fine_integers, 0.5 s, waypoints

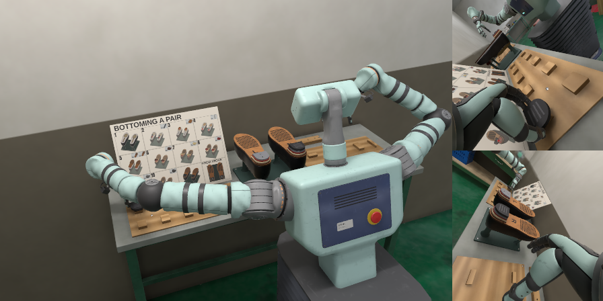R 437 -223 228, 0 0 -100, 57 82 0, 81, tips 12 -10 103, 18 88 104, 3 89 105. L 482 553 31, 0 0 -100, 0 100 0, 44, tips 13 -8 104, 18 -65 105, 3 -66 105. Base. Camera -710 601 913, 82 -27 -51, -33 -94 -4
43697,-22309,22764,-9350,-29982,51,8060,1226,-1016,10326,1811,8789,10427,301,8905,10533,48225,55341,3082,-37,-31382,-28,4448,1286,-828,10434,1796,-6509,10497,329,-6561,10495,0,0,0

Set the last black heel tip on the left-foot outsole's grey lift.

43651,-22343,22782,-9352,-29983,40,8060,1232,-1013,10328,1806,8794,10424,295,8906,10534,46832,47119,8170,92,-31428,-8,2929,1407,-3027,10132,1720,-5159,10283,333,-5685,10387,5,9,-1
